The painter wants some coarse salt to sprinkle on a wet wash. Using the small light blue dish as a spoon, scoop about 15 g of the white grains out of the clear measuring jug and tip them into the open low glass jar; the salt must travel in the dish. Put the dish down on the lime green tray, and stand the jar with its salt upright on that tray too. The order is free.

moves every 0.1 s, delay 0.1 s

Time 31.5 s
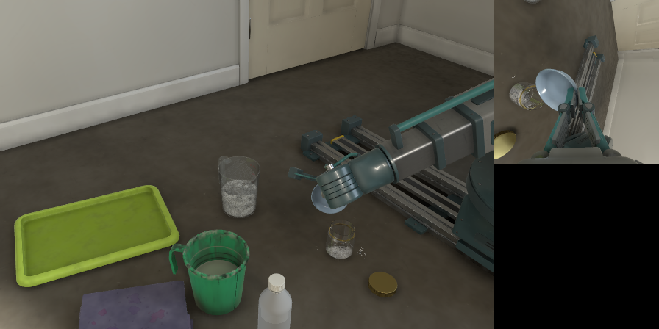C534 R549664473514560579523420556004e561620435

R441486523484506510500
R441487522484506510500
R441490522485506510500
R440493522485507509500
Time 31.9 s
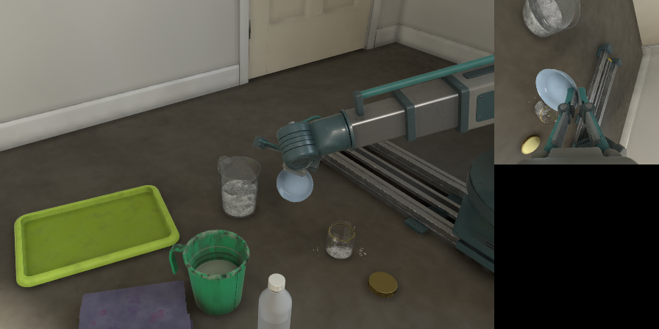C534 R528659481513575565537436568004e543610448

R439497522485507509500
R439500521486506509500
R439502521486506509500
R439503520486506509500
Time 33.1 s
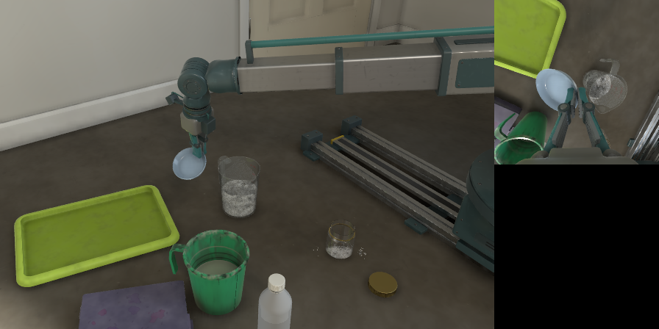C534 R465662501495599516565491575004e490603489

R438505518486506509500
R437505518485506509500
R438507518485506509500
R440514517485507509500
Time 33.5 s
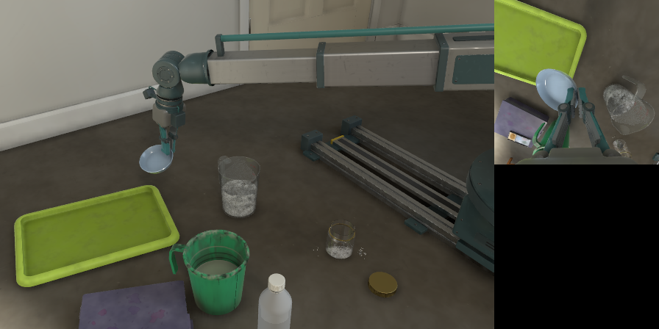C534 R443664507486599500571510570004e473605503

R445523515485507509500
R459539511487506509500
R474553507489505508500
R489562502491504506500
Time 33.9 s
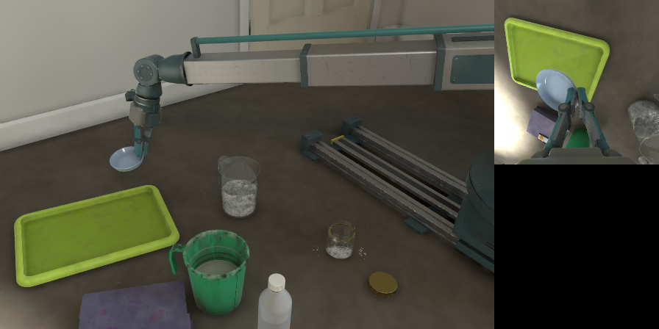C534 R425673511476596485574528561004e463617514

R497566501492503505500
R501564499493503504500
R502561499494503504500
R501553499
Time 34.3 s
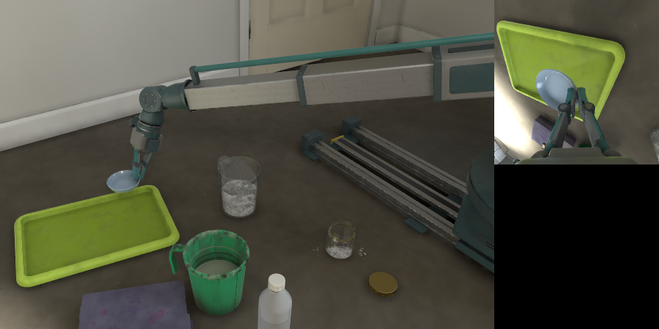C534 R424695511470592477574538555004e464639518

R501545500
R500534500
R501527500
R500518500
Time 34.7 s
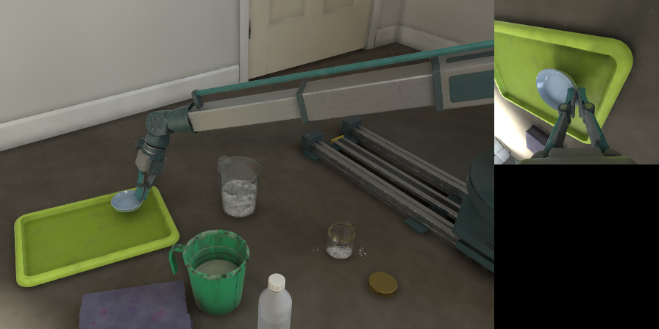C534 R424711511468591475575541553004e465651519

R500514500499500500510
R500508500499500500508
hold
hold
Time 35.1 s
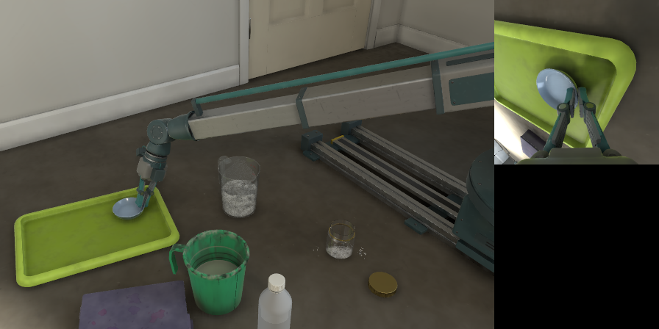C534 R424714511468591474574541552013e465655519

hold
hold
R503493502
R506483504500500500540
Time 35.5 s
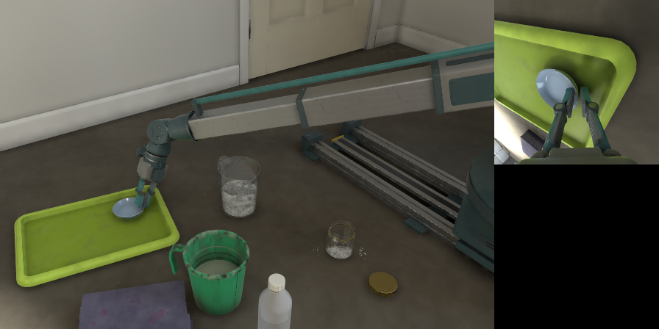C534 R424714511468591474574541552013e465654519

R509467507500500500540
R509454507501499500540
R507443506502498499540
R504436503502497499540
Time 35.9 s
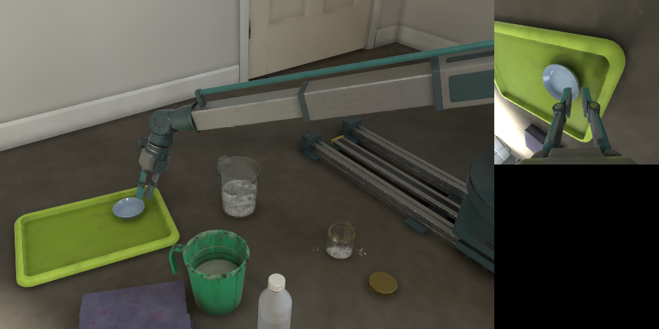C534 R426703513468591475574541553027e468642521

R506434500502496498540
R511436496502495498540
R527448490503494497535
R543463485504493497500
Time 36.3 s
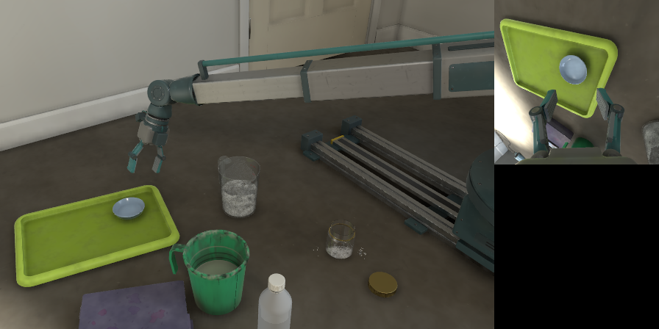C534 R431679513471593476572537559088e470621519

R556480480504493497500
R562492478504493497500
R564498477504493497500
R564500477504493497500
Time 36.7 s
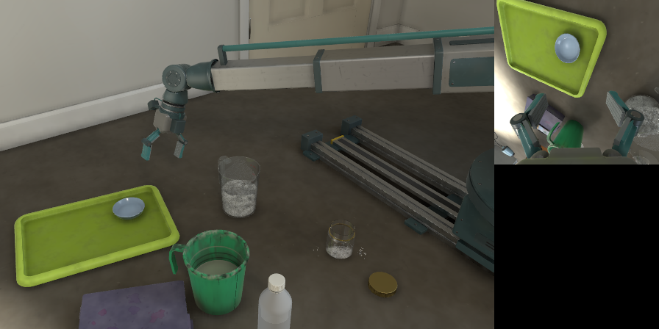C534 R451674506476595478568532566096e488615512

R565500477504493497500
R565501477504493497500
R565501477504493497500
R565501477504493497500
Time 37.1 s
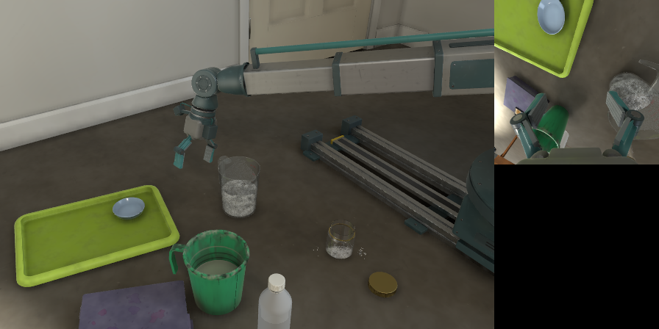C534 R471674499480596481563527572096e508614503

R565500477504493497500
R565500477504493497500
R565500477504493497500
R565500477504493496500
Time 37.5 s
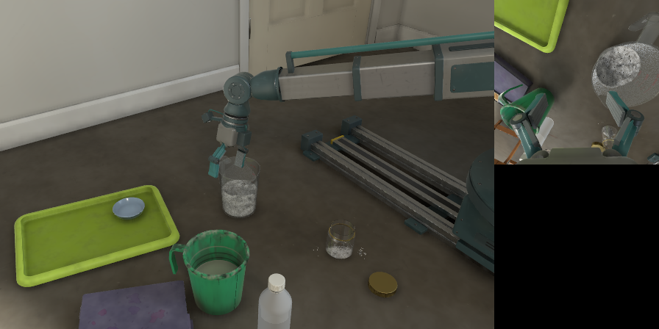C534 R493674492485598484558522579096e528613494

R565500477504493496500
R564500478504493496500
R565500478504493497500
R564500477504493497500
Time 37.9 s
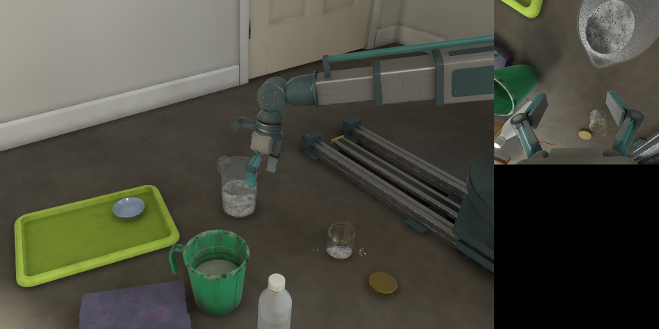C534 R516674484490599488552515584096e548612485

R565500477504493497500
R565500477504493497500
R565501477504493497500
R564503477504493497500
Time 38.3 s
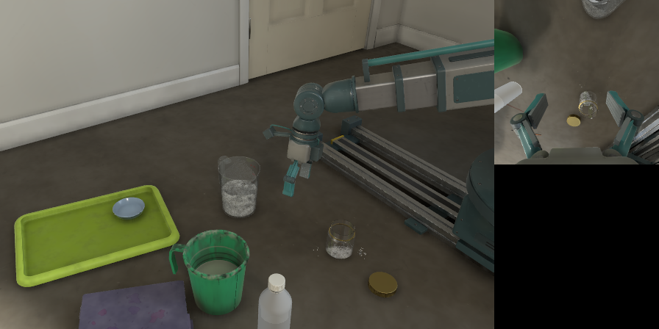C534 R538674476493600493545510589096e568610475

R561511479504492496500
R556522481504492496500
R543532486504493497500
R531538490503494497500
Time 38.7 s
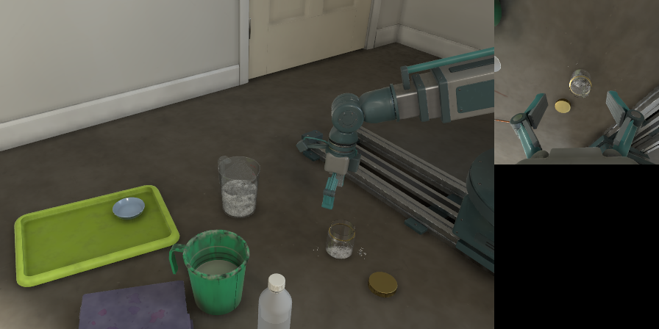C534 R559679470498600497537503593096e585614468

R518536494502496498500
R510531496
R505522498501499499500
R502515499
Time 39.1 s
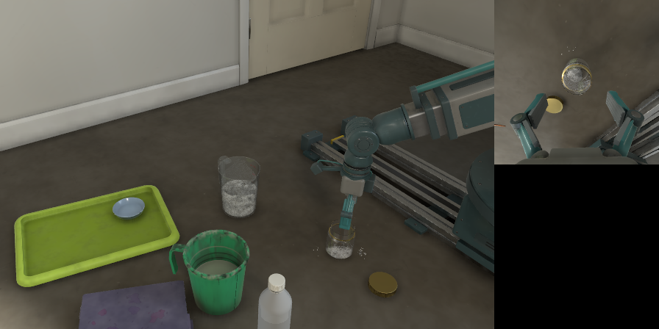C534 R565691467499600500533500595096e588623466

R500508500
hold
hold
hold
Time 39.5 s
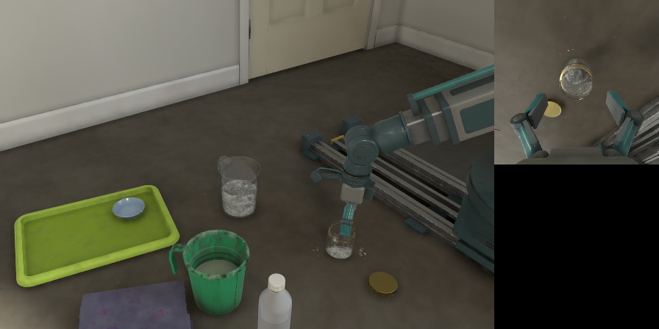C534 R566694467500600500532500595096e588625465

R497508502
R494517503
R493528503
R495533502
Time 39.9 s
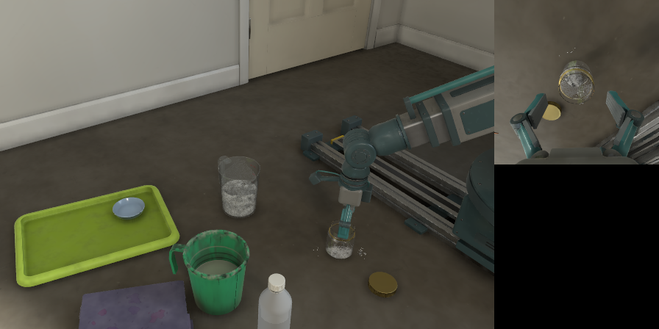C534 R564698468500600500532500595096e586629466

R498533501
R499529500
R500522500
R500516500
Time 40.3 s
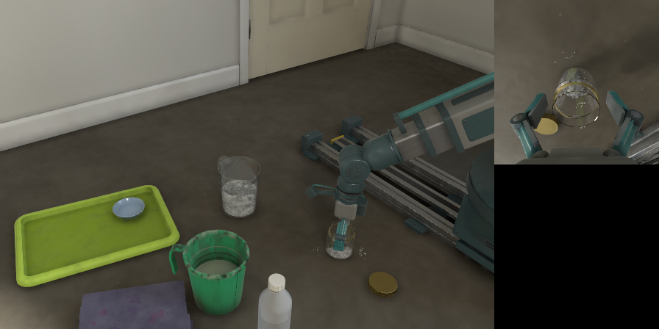C534 R564709468500600500532500595096e584638466

R500509500
hold
hold
R500500500500500500464
hold
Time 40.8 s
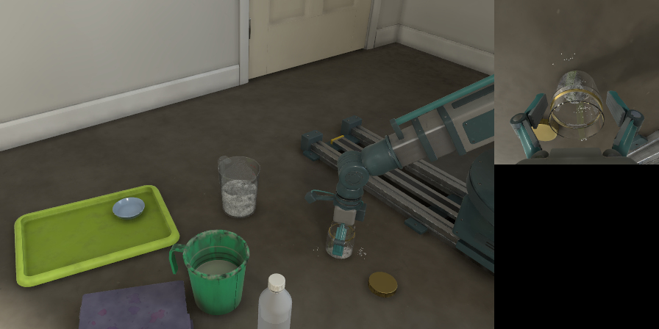C534 R564711468500600500532500595096e584640466

hold
hold
hold
hold
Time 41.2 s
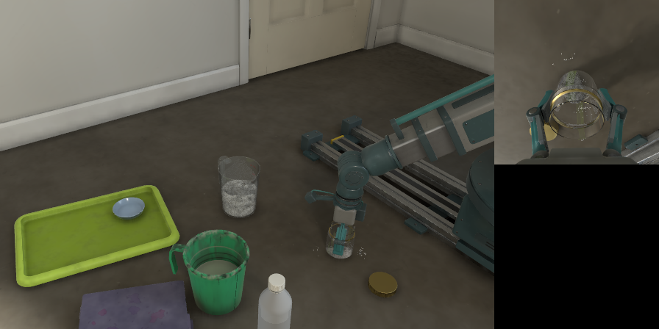C534 R564711468500600500532500595071e584640466

hold
hold
hold
hold
R500498500
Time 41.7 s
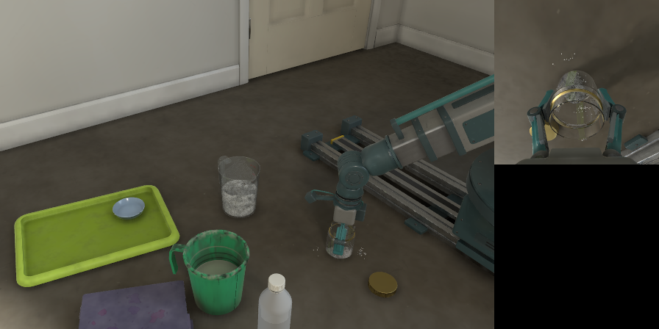C534 R564711468500600500532500595071e584640466

R500491500
R499482500
R495469501
R488459501
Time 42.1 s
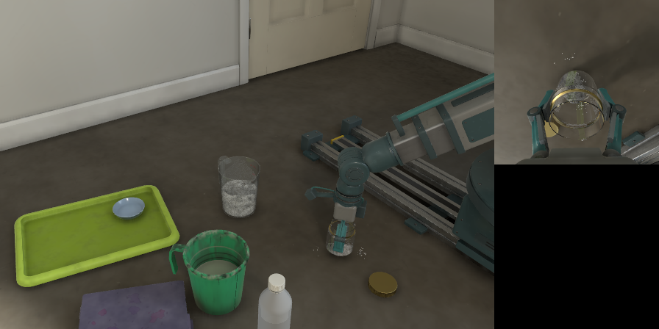C534 R563706468500600500532500595071e584636466

R473457503
R458460504
R447466506
R443468506
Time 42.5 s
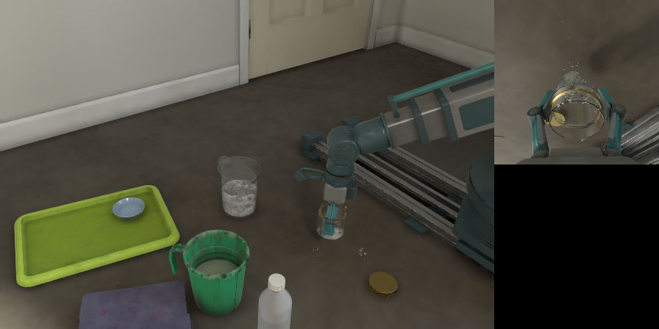C534 R551692469500600500532500595071e574625467

R442469507
R442469507
R442469507
R442470506
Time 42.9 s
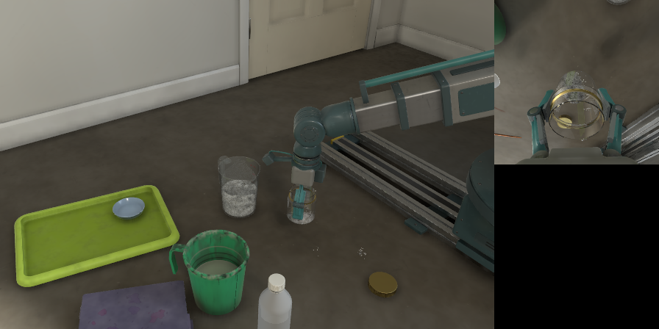C534 R531681472500600500532500595071e555617469

R441471506
R440472506
R439477507
R437482507
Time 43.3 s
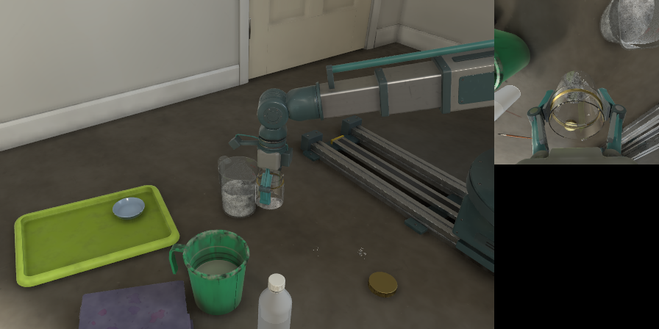C534 R510672473500600500532500595071e535610471

R436489507
R435494507
R435500507
R435505507
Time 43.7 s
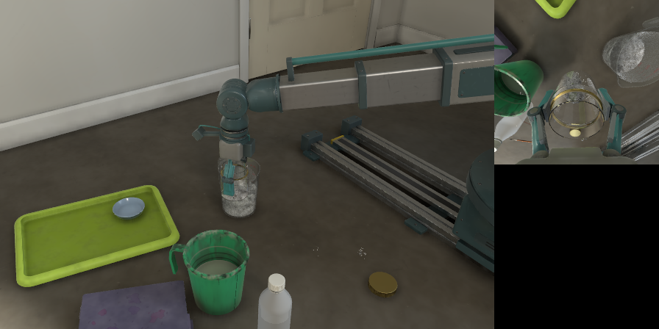C534 R485669476500600500532500595071e512608473

R436512507
R438518507
R440524507
R441528507
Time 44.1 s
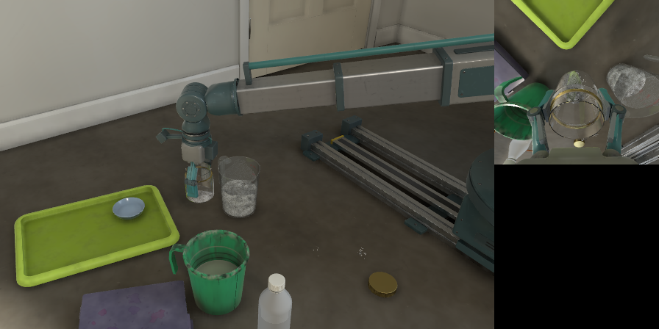C534 R466675478501600500532500595071e491613475

R442530506
R442531506
R442531506
R444531506
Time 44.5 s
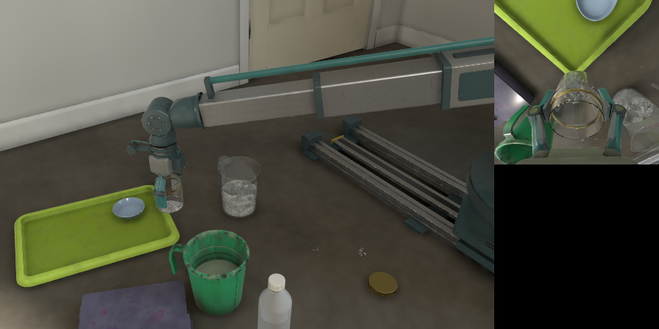C534 R446685480500600500532500595071e470623477

R450534506
R459538505
R474540503
R487538501
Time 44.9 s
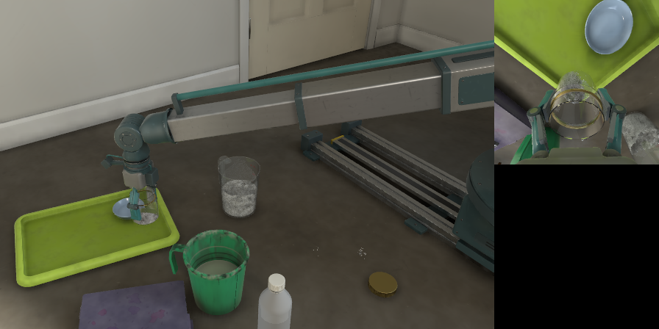C534 R431698481501600500532500595071e455635479

R497531500
R500525500
R500517500
R500513500500500500525
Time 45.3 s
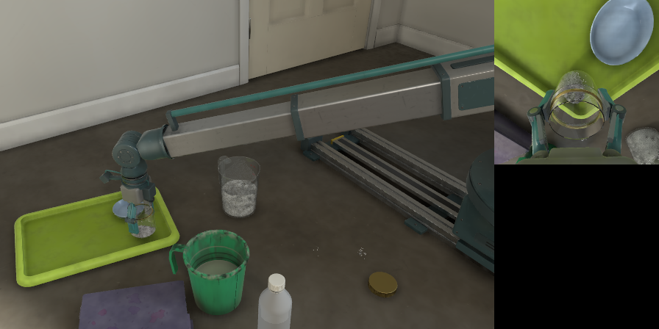C534 R430708481500600500532500595071e454644479

R500508500
hold
hold
hold
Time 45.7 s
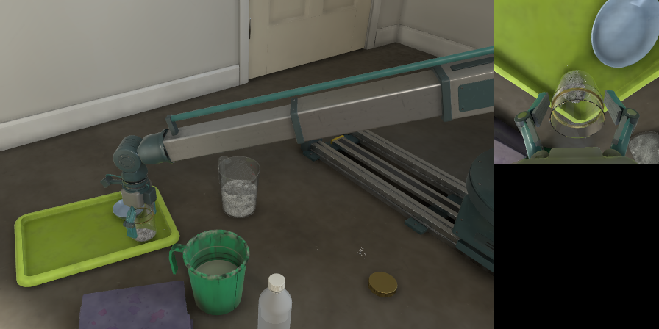C534 R430710481500600500532500595096e454646479

hold
hold
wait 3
R500492500
R500482500
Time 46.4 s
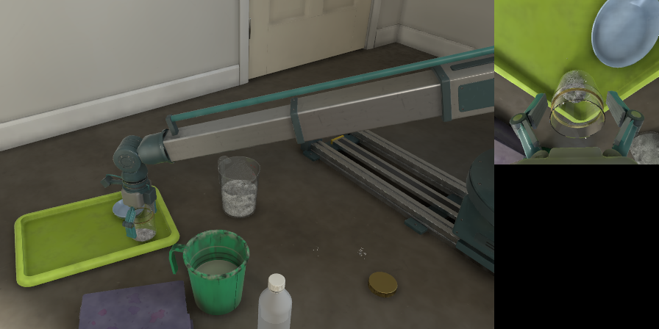C534 R430710481500600500532500595096e454645479

R500467500
R501457500
R507449497
R514447495
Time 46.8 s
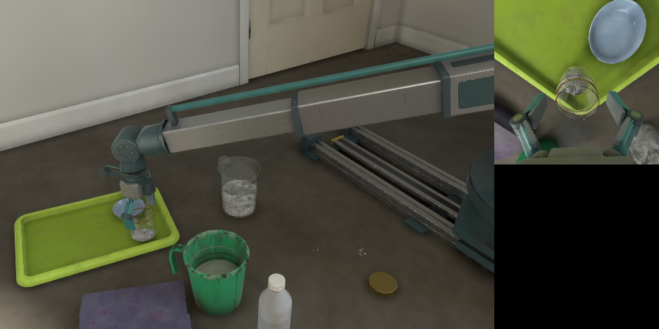C534 R430699481500600500532500595096e455633479

R521453492
R524461492
R522472492
R518479493
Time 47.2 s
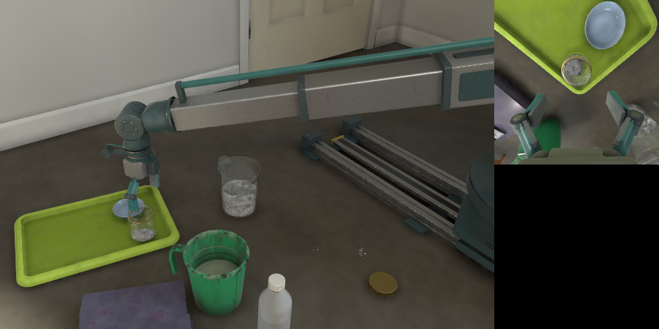C534 R437683479500600500532500595096e463620476

R513486495
R509490497
R505494499
R502497499
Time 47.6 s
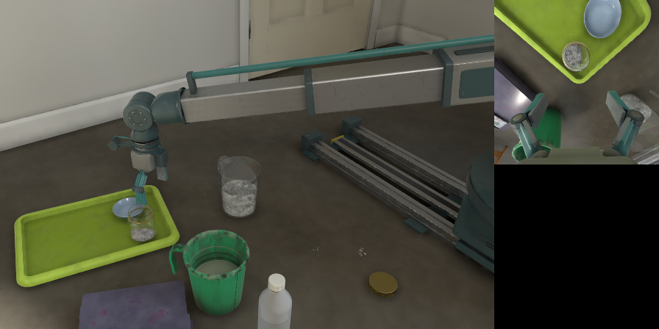C534 R442678477500600500532500595096e467616475

hold
hold
hold
hold
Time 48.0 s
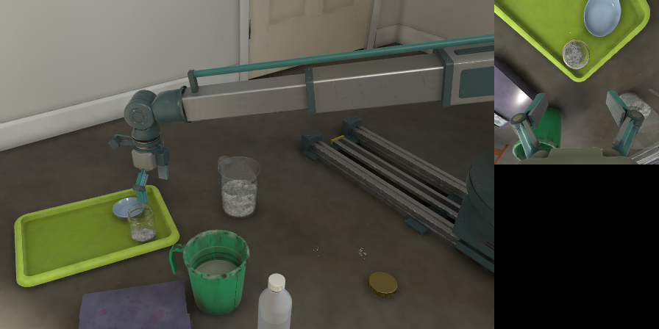C534 R442677477500600500532500595096e467616475

hold
hold
hold
hold
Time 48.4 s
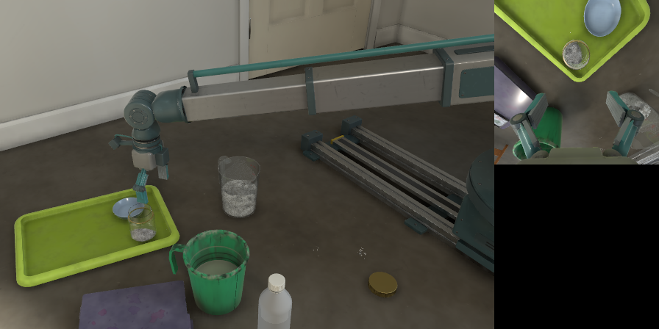C534 R442677477500600500532500595096e467616475

hold
hold
hold
hold
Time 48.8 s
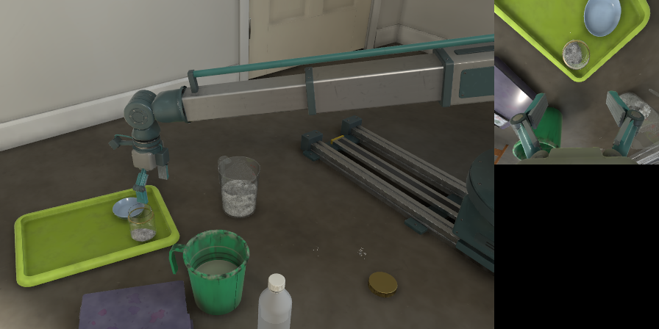C534 R442677477500600500532500595096e467616475

done
